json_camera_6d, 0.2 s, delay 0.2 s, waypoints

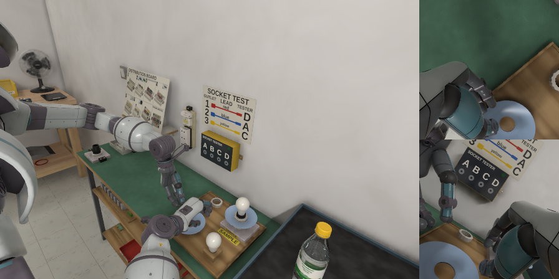R -36 309 927, 33 55 77, 55 -78 31, 25, tips 22 35 153, 30 80 155, 6 81 155. L -127 263 1000, 44 87 -22, 44 -42 -79, 20, tips 21 -38 153, 33 -78 154, 9 -79 154. Base. Camera 772, 4 -89 -45
{"right": {"position": [-0.036, 0.309, 0.927], "rotation": [-0.765, -0.319, 0.560, 0.550, -0.775, 0.310], "gripper": 0.025, "thumb": [0.022, 0.035, 0.153], "index": [0.030, 0.080, 0.155], "middle": [0.006, 0.081, 0.155]}, "left": {"position": [-0.127, 0.263, 1.000], "rotation": [0.785, -0.254, 0.565, 0.435, -0.423, -0.795], "gripper": 0.020, "thumb": [0.021, -0.038, 0.153], "index": [0.033, -0.078, 0.154], "middle": [0.009, -0.079, 0.154]}, "base": [0.000, 0.000, 0.000]}

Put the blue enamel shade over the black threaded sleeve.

{"right": {"position": [-0.038, 0.309, 0.928], "rotation": [-0.768, -0.318, 0.555, 0.548, -0.776, 0.313], "gripper": 0.025, "thumb": [0.022, 0.035, 0.153], "index": [0.030, 0.081, 0.155], "middle": [0.006, 0.080, 0.154]}, "left": {"position": [-0.127, 0.265, 0.999], "rotation": [0.785, -0.254, 0.566, 0.436, -0.422, -0.795], "gripper": 0.020, "thumb": [0.021, -0.038, 0.154], "index": [0.033, -0.079, 0.154], "middle": [0.009, -0.078, 0.155]}, "base": [0.000, 0.000, 0.000]}
